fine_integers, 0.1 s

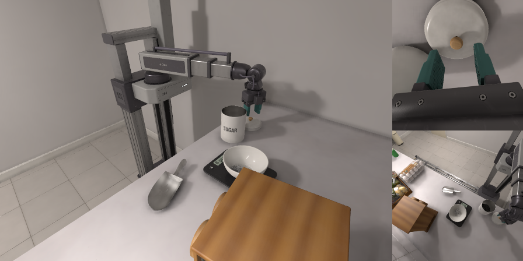R 605 117 80, 0 0 -100, 50 87 0, 46. Base. Camera 1008 -687 550, -58 60 -55, 74 68 -4
60543,11695,8031,8156,30328,44,4552,0,0,0

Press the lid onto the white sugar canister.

60542,11697,5235,8156,30327,46,4553,-3,-8,0
